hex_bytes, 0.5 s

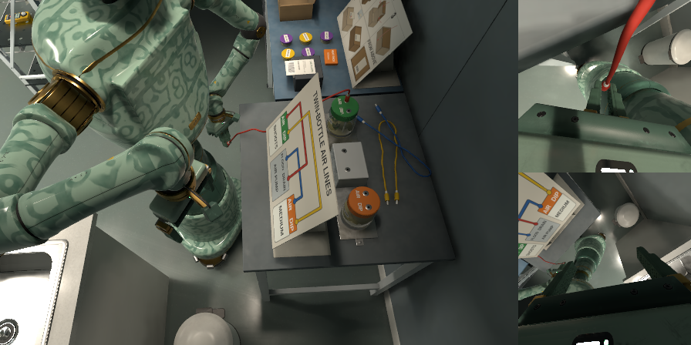R -162 638 251, 0 100 0, -45 0 -89, 110. L -189 1190 765, 16 94 -31, -58 -16 -80, 13. Base. Camera 1959, -4 89 46, 100 5 0

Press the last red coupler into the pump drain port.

8008008008008008000008307404E68A25ED7D9FFF800800800
